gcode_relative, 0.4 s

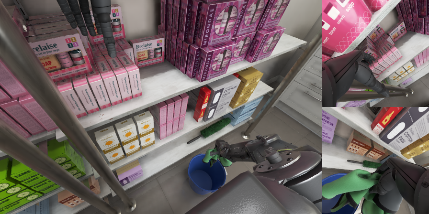R 337 -551 582, 0 -7 -100, 81 -58 4, 15, tips 5 14 105, 18 40 105, 2 42 107, -11 45 102, -24 41 92. L 403 -83 1328, 0 0 -100, -100 0 0, 81, tips 13 10 103, 18 -89 104, 3 -90 105, -11 -90 102, -24 -88 86. Camera 122 -41 1442, 59 -33 -74, -49 -87 0

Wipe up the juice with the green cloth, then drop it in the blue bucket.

T1 G91 G1 X-0.2 Y0.5 Z-31.0 A0.0 B0.0 C0.0 S0.7
T2 G91 G1 X-0.6 Y-0.2 Z-32.0
